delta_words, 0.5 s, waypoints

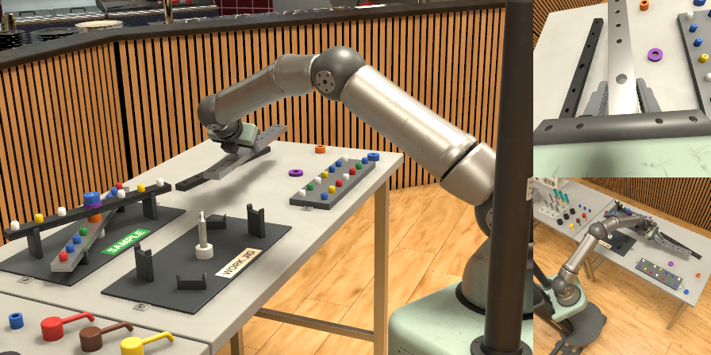R -71 514 1709, 26 60 76, 92 9 -38, 41. Base. Camera 1422, -1 33 94, 100 4 0

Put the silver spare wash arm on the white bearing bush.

R left 35 up 32 near 187 ccw 8 close 10 B500500500
